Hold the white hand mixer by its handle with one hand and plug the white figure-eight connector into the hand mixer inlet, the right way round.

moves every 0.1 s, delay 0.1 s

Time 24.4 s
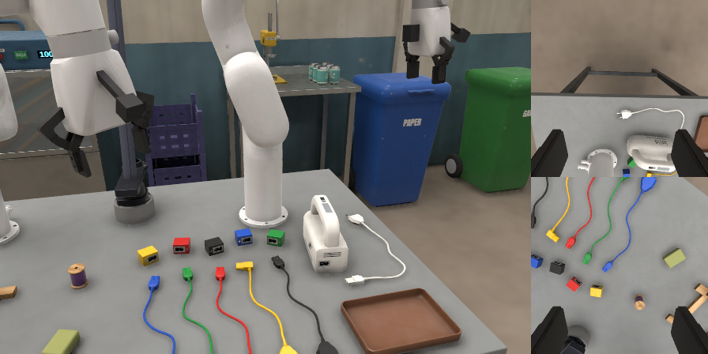C524 R440560393513599500431509428089e342493452 L592549496508600497528495404089e481493482

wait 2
Le502500490
L500500500e503500484
Le504500482
R504502503500501498460 L497502494500500500460
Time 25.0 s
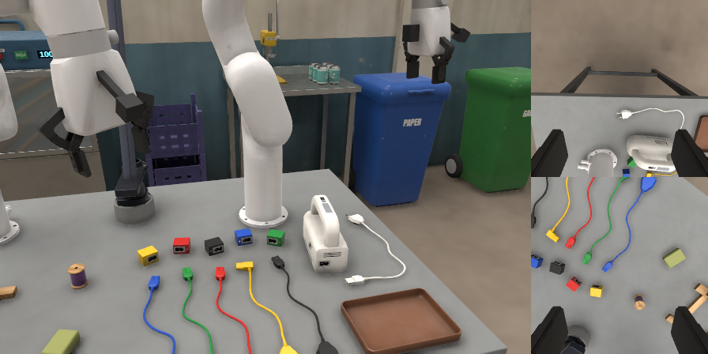C524 R440560393513599500431509428089e342493452 L592549496508600497528495404089e482493479

R511505509501504496460 L491506485500500501460e492503489
R520511517502506492460 L484512472500501502460e484504490
R529515524504509489500 L478518461500501503500e478506489
R534518528504511486460 L474522453500501503460
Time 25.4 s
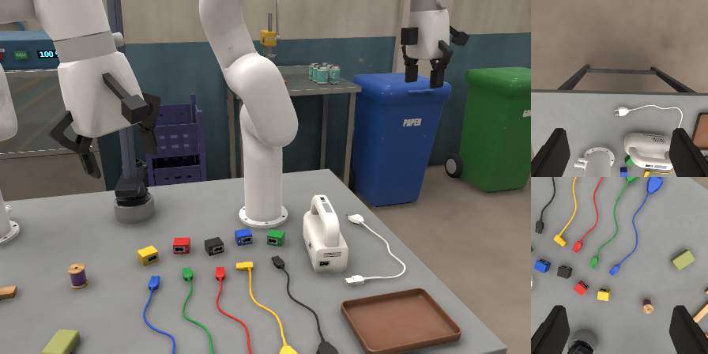C524 R444562396517598500429513431084e342493452 L589551491507600497527495404083e479494474

R536518530504511485500 L472523451500501503461
R536519530503512485500 L472524452500501503500
R536518530504512485500 L473525452500502503500
R536519530504512485500 L473527453500502503500
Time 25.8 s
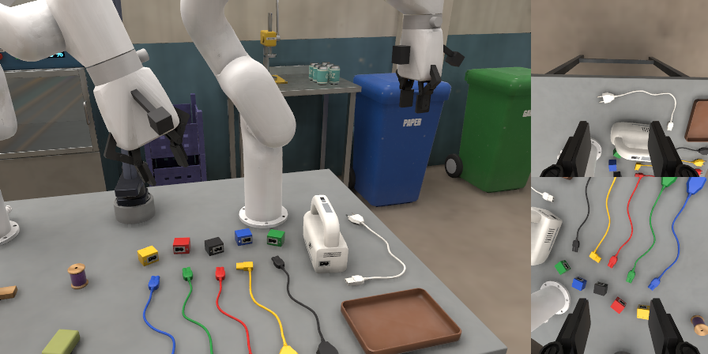C524 R457569407535594502423530443049e343493454 L578560473503600497526496404048e469498471

R535519529504511485500 L473527453500501503500e483508497
R536519529503511485500 L474529454499501503500e486507498
R537519530503512484500 L474530453499501503500e490505500
R536519529503512484500 L475532456499501503500e493503503
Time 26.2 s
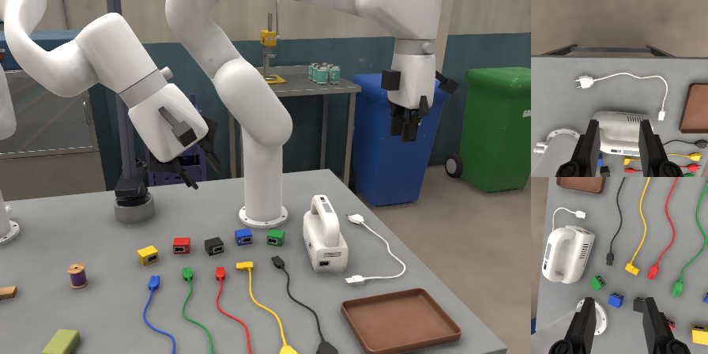C524 R471576418552585500423547457044e347494453 L568570454499600498525498403036e463501471

R536519528504512485500 L475533456500502503500e497501503
R537520528504512485500 L476536458500501503500
R538520527504512485500 L476537458500501503500
R539521526503512484500 L477540460499501503500
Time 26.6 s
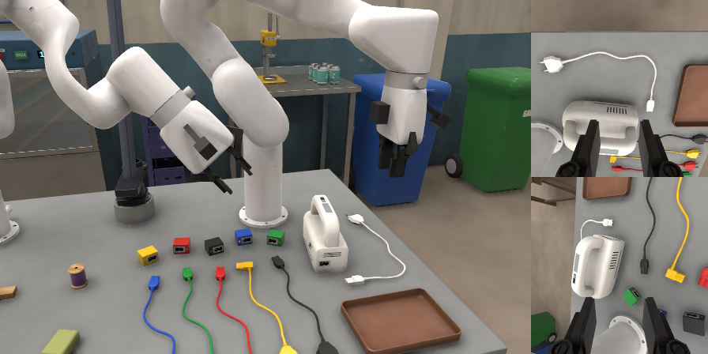C524 R485583428567574495428563471044e357497452 L558583438495600498523499403036e462501472

R539521522503512484500 L479543462499502503500
R540522520503512485500 L481547466499501503500e527490497
R542522516504512485500 L483550469499501503500e535489493
R540521513503511486500 L486549477499501502500e536491489
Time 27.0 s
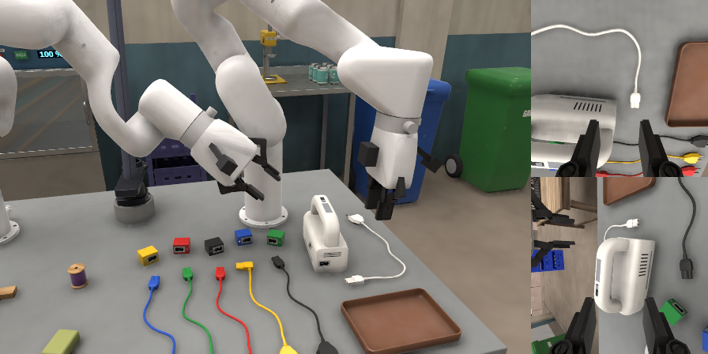C524 R499590437579561487438577485044e374506450 L550599423491600498522500402036e469498472

R535521507502509488500 L491545484499501501500e540492491
R529516502501506492500 L495536490e538494496
R522512498 L498527495499500500500e535495500
R514506498500501498500 L500516497
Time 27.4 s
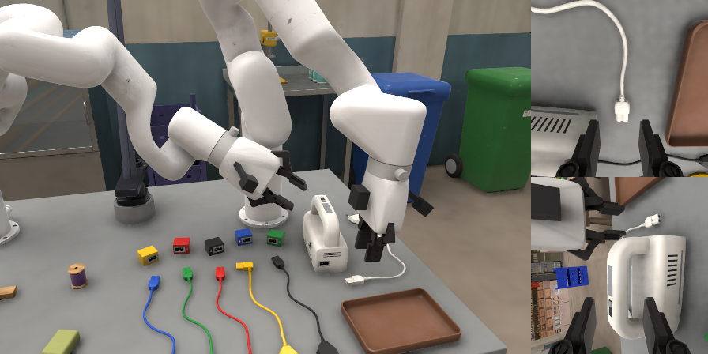C524 R513598440585549480449586495044e390521452 L546617416488599498520501402036e484494469

R507503500
hold
hold
hold
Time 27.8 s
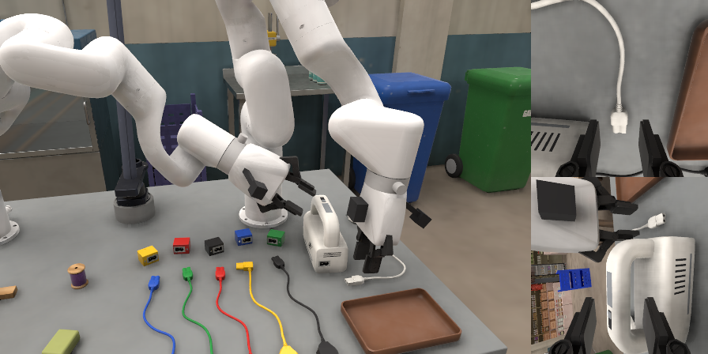C524 R517600440585548479450587495044e392524452 L545621416488599498520500402036e490494469

R506504498 L500505501
R513508497 L500511501
R519512495 L499516501
R521512495500499500500 L500516500
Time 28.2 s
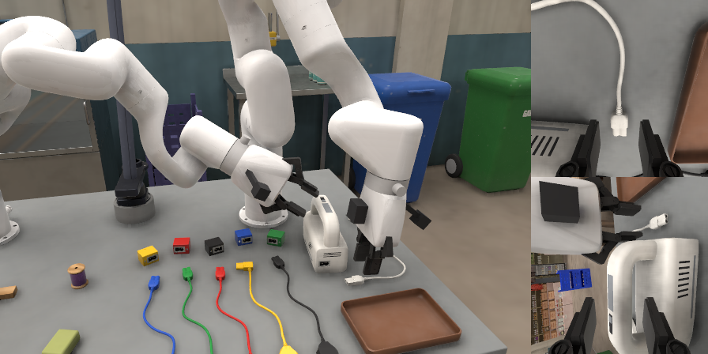C524 R519601439585548479450586495044e394526452 L545623416488599498520500402036e493493470

R520510496 L500515500
R516509496 L500513500
R511506498 L500509499
R507504498 L500506500
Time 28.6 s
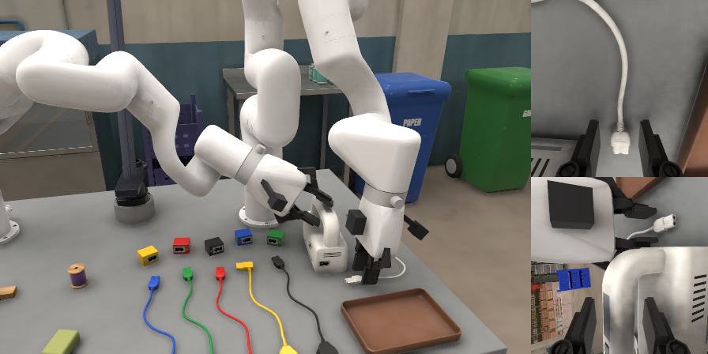C524 R526605438585548480450586495044e398533453 L545628416488599497520500402036e507494474

R504502499
hold
L500500499
hold
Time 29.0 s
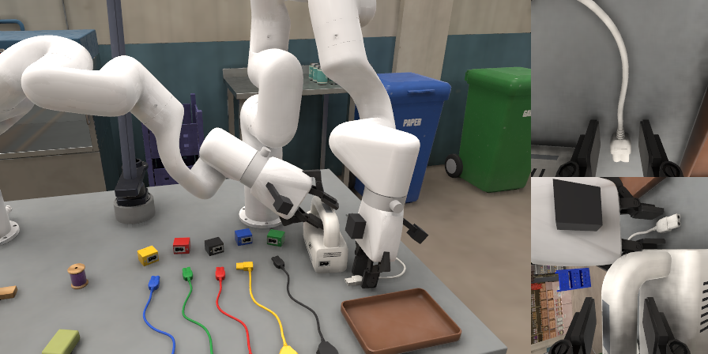C524 R528606437585548480450586495044e399536453 L545630416488599497520500402036e510494475

hold
L500500500
R500500500500500500460 L500500500500500500464
R500500500500500500460
R500500500500500500460
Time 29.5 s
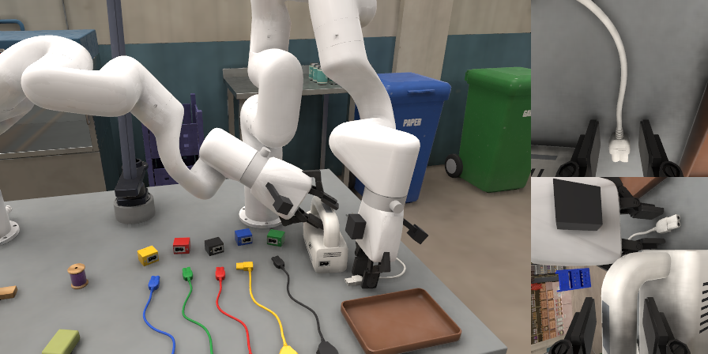C524 R528606437585548480450586495044e399536453 L545630416488599497520500402036e511494475

R500500500500500500460
hold
hold
hold
